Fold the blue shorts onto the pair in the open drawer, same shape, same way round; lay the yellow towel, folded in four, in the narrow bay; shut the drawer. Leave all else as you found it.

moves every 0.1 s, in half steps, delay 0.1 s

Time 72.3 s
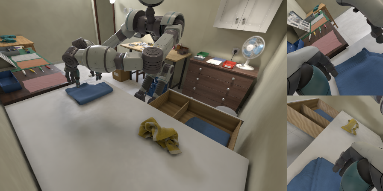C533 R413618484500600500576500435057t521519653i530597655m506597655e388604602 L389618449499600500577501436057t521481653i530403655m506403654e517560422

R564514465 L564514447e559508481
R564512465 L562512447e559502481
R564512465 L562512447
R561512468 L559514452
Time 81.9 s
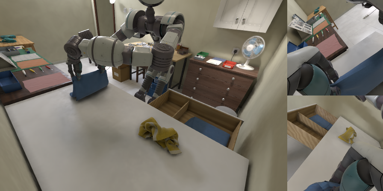C533 R429600478500600501576501435003t517536653i527557653m506562655e387602586 L399601443499600500576501435004t521453651i530429654m506428653e528552416

R497432503500500498500 L497432503
R497434503 L497432503
R497434503 L497432503
R497434503 L497432505
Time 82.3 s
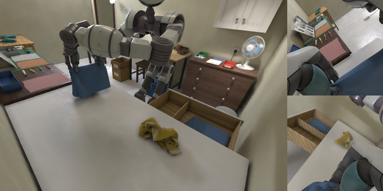C533 R428586479500600500576500435003t517536653i527557653m506562655e384597581 L397587444500600500577500436004t521453651i530429654m506428653e526544416

R497432503 L497434505e492462500
R497432503 L497432503e492458500
R497432503e475448481 L497432503
R497434503e468436493 L497434505
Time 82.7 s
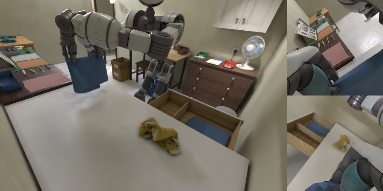C533 R427572479500600500576500435003t517536653i527557653m506562655e380590576 L397573444500600500577500436004t521453651i530429654m506428653e524537416

R497452503e477450497 L497450503
R498480502 L498478500
hold
hold
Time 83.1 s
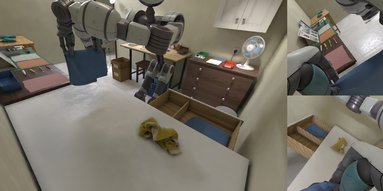C533 R426563480500600500576500435003t517536653i527557653m506562655e376581575 L396563445500600500577500436004t521453651i530429654m506428653e523532416

hold
hold
R500498502 L502498502
L502498502
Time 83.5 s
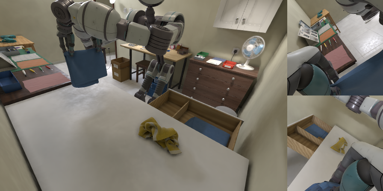C533 R426563480500600500576500435003t517536653i527557653m506562655e376581575 L396563445500600500577500436004t521453651i530429654m506428653e523532416

L500498502
hold
hold
hold
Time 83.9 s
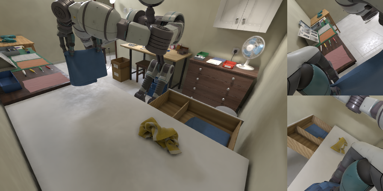C533 R426563480500600500576500435003t517536653i527557653m506562655e376581575 L396563445500600500577500436004t521453651i530429654m506428653e523532416

R500498502
hold
hold
hold
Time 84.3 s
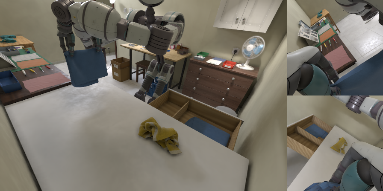C533 R426563480500600500576500435003t517536653i527557653m506562655e376581575 L396563445500600500577500436004t521453651i530429654m506428653e523532416

hold
hold
R500500500 B500500501
B500500507
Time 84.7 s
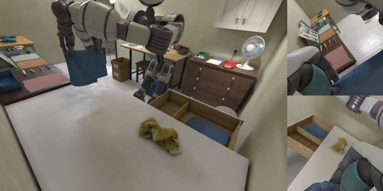C533 R426563480500600500576500435003t517536653i527557653m506562655e376581575 L396563445500600500577500436004t521453651i530429654m506428653e523532416

B500500517
B500501528
B501501539
B501501549
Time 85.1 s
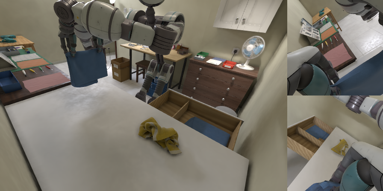C533 R430563476501600500579499439003t517536653i527557653m506562655e376581568 L402563439500600500579500439004t521453651i530429654m506428653e530532416

B501501558
B501501565
B501501572
B501502577
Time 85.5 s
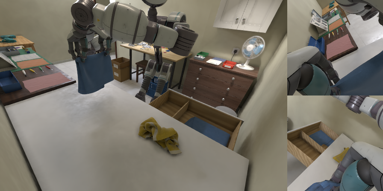C533 R448563459501600500588500452003t517536653i527557653m506562655e380581542 L426563419500600500588500453004t521453651i530429654m506428653e556532416

B501502580
B501502582
B501502583
Lm500508497 B501502582
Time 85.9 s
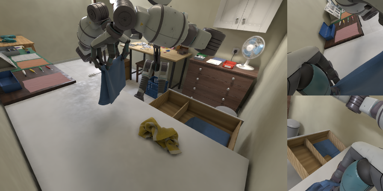C533 R477563442500600501596500474003t517535653i527557653m506562655e392581507 L465563397500600500597500474004t520453651i530430654m506428653e592532425

L500498502 B501501579
B501501575
Lt504480493i499516494 B501501570
B501501563
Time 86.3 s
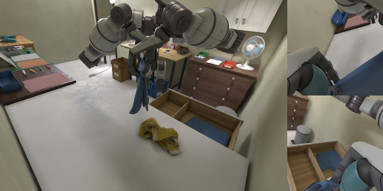C533 R510563432500600501600500496003t517535653i527557653m506561655e412581475 L508563386500600500600500497004t520453651i530430654m506429654e625532441

B501501555
B501501546
B501501536
B501501525
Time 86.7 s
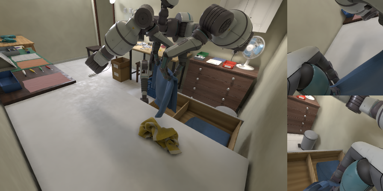C533 R534563429500600501599500513003t517535653i527557653m506561655e430581455 L540563383499600500599501513004t520454651i530430654m506428654e647532457

B500500514
hold
hold
hold
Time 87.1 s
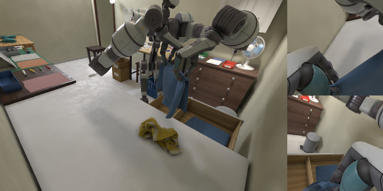C533 R542563429500600500598500518003t517535653i527557653m506561655e436581450 L550563384499600500598501518004t519454651i530430654m506428654e652532463

hold
hold
hold
hold
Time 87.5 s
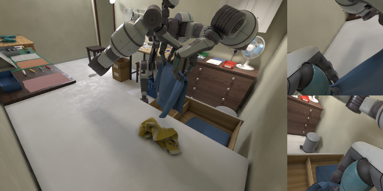C533 R541563429500600500598500518003t517535653i527557653m506561655e436581450 L549563384500600500598500518004t519454651i530430654m506428654e652532463

hold
hold
hold
hold
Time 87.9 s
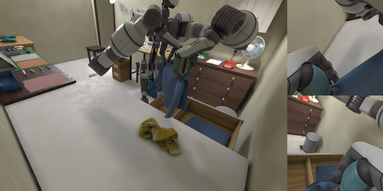C533 R541563429500600500598500518003t517535653i527557653m506561655e436581450 L549563384500600500598500518004t519454651i530430654m506428654e652532463

hold
hold
hold
hold
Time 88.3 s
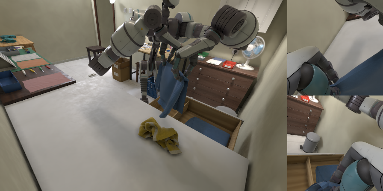C533 R541563429500600500598500518003t517535653i527557653m506561655e436581450 L549563384500600500598500518004t519454651i530430654m506428654e652532463

hold
hold
hold
hold
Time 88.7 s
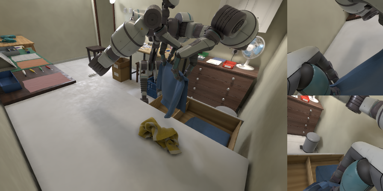C533 R541563429500600500598500518003t517535653i527557653m506561655e436581450 L549563384500600500598500518004t519454651i530430654m506428654e652532463

hold
hold
hold
hold
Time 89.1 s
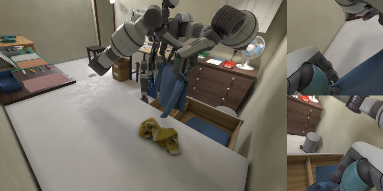C533 R541563429500600500598500518003t517535653i527557653m506561655e436581450 L549563384500600500598500518004t519454651i530430654m506428654e652532463

hold
hold
hold
hold
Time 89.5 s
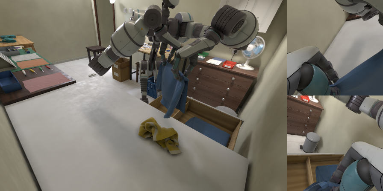C533 R541563429500600500598500518003t517535653i527557653m506561655e436581450 L549563384500600500598500518004t519454651i530430654m506428654e652532463

hold
hold
hold
hold
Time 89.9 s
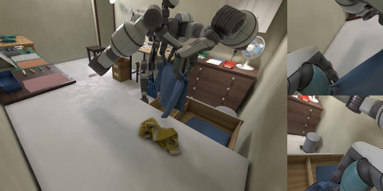C533 R541563429500600500598500518003t517535653i527557653m506561655e436581450 L549563384500600500598500518004t519454651i530430654m506428654e652532463

hold
hold
hold
hold
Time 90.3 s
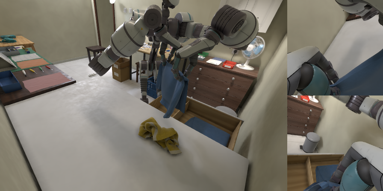C533 R541563429500600500598500518003t517535653i527557653m506561655e436581450 L549563384500600500598500518004t519454651i530430654m506428654e652532463

hold
hold
hold
hold
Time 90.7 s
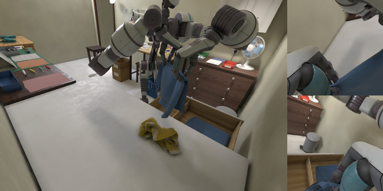C533 R541563429500600500598500518003t517535653i527557653m506561655e436581450 L549563384500600500598500518004t519454651i530430654m506428654e652532463

hold
hold
hold
hold
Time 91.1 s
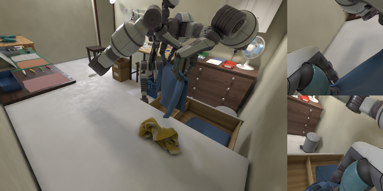C533 R541563429500600500598500518003t517535653i527557653m506561655e436581450 L549563384500600500598500518004t519454651i530430654m506428654e652532463

hold
hold
hold
R517500492500494500500 L526500496500494500500
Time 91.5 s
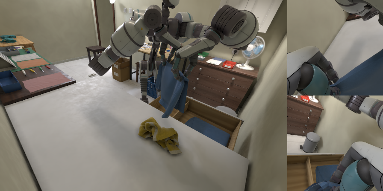C533 R541563429500600500598500518003t517535653i527557653m506561655e436581450 L549563384500600500598500518004t519454651i530430654m506428654e652532463

R534500486500488500500 L554500492500488500500
R547500481500484500500 L572498490500484500500
R549498481500484500500 L570500491500484500500e541496528
R543498482500484500500 L566498492500484500500e541494530
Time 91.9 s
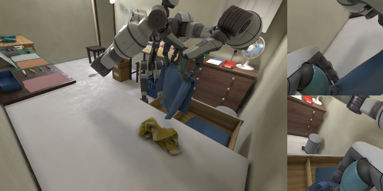C533 R547563427500600501597499525003t517535653i527557653m506561655e442580447 L558563382500600500597500525004t519454651i530430654m506428654e657532466

R539498483498484500500 L564498492500484500500e537496527
R539498483498484500500 L564498492500486500500e535498527
R543500482500484500500e534476478 L565498490500486500500e535498527
R545500480500484500500e523464476 L567500489500484500500e533500528
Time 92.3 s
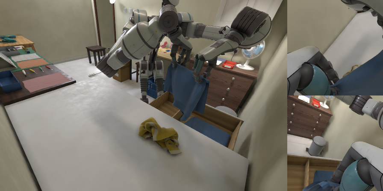C533 R555563423500600500593500536003t517535653i527557653m506561655e453579442 L571563380500600500593500536004t519454651i530430654m506428654e665531472

R543500480500486500500e528468477 L567498489500484500500e533498528
R541498481498486500500 L566498492500484500500
R541500483498484500500 L566500492500484498500
R543498482500484498500 L566498492500484498500
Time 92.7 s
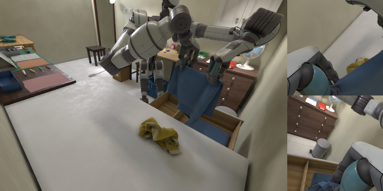C533 R564563418499600500589500546003t517535653i527557653m506561655e460573438 L585563378500600500589500546004t519454651i530430654m506428654e672531478

R543500482500484498500 L566500492500484500500
R539508481500484500500 L562506493500484500500e527500529
R535514480498484500500e530478489 L556514494498484500500e524500527
R533518481498484500500e520466487 L553516497498484500500e524502527
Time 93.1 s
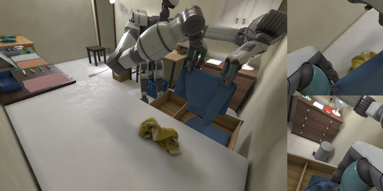C533 R573564414500600501583500556003t517535653i527557653m506561655e470571435 L599564376500600500583500556004t519454651i530430654m506428654e677532483

R532516479500486500500e524472489 L553520499500484500500e522506526
R532518479500484500500e537486492 L553518497500484498500e522506524
R534518478500484500500e543494492 L554520494500484498500e519504522
R534520478500484500500e544494494 L554518496500484500500e520504524
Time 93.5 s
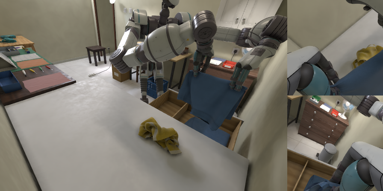C533 R580567410500600500576500565003t517535653i527557653m506561655e476565433 L610568375500600500576500565004t519454651i530431654m506428654e682533488

R535518480498484500500 L554518496500484500500e520504526
R535516480498484498500 L554516496500484500500
R533520482498484498500e534480495 L549520497500484500500
R520536487e509480494 L533534499
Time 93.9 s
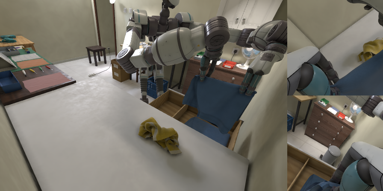C533 R587571405500600500568500574003t517535653i527557653m506561655e486564431 L621572374500600500568500574004t519454651i530431654m506428654e686534493

R505548495e489498498 L512550499
R496558499500500500500 L498560500
R496560501 L496558499
R500558500 L500556498
